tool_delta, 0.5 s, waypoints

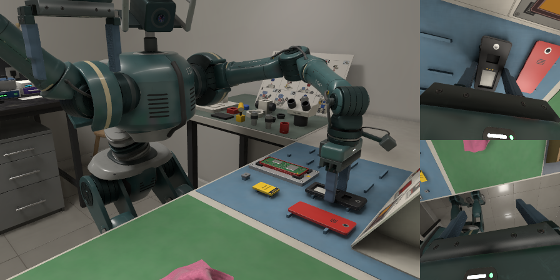R -201 55 500, 0 100 0, -67 0 -74, 110. L 288 349 644, 0 100 -1, -69 0 -72, 55. Base. Camera 1195, 0 33 94, 100 0 0

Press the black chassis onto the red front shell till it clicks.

R500500500 L446481470500499499491 B500500500
